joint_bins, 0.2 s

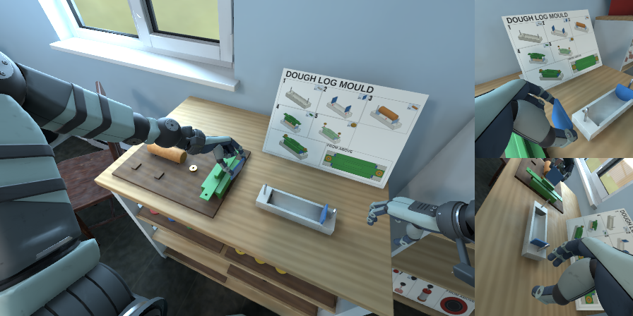R joints 148 52 33 123 28 -18 -75, 438 -176 958, 0 1 -100, 53 85 1, 44, tips 12 11 104, 20 67 105, 5 67 105, -9 34 56. L joints 152 39 -8 118 -27 -14 -16, 474 193 963, -12 -69 -72, -99 17 0, 33, tips 13 -8 104, 13 -70 105, 6 -37 53, -8 -36 47. Torso joints 667. Base. Head 24 47. Camera 126 33 1400, 62 28 -73, 41 -91 0

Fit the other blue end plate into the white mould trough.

128 128 128 128 128 128 128 139 128 128 128 128 128 128 128 128 128 128 128 128 118 121 147 133 134 147 161 56 128 128 128 128 128 128 128 128 128 128 128 128 128 128 128 128 128 128
